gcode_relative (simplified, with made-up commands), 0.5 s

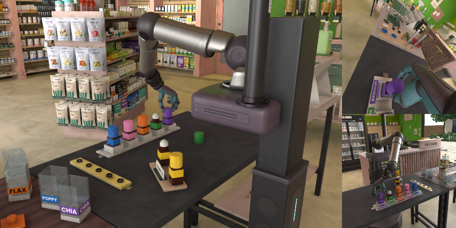R 576 -233 111, 1 0 -100, -42 -91 0, 34, tips 15 22 124, 24 71 125, 7 71 124, -10 42 56, -22 41 51. Base. Camera -442 946 582, 62 -73 -30, -76 -65 0

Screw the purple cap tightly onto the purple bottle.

G91 G1 X-0.3 Y-0.4 Z0.3 A0.2 B-0.2 C-28.6 S19.0
M100 (thumb) 1.5 0.6 -0.7
M100 (index) 0.2 -0.6 0.9
M100 (middle) 0.2 -0.6 0.3
M100 (ring) -0.9 0.8 -0.9
